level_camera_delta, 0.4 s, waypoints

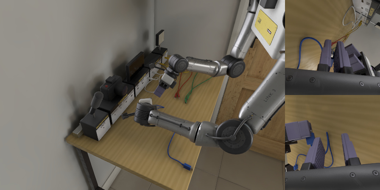R 65 605 779, -54 79 -28, 15 42 89, 35. L 12 630 702, 10 55 83, -9 -83 55, 9. Base. Camera 1493, -1 62 78, 100 2 0

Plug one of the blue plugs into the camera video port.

R495506464494496503500 L496499527510509514491 B500500500
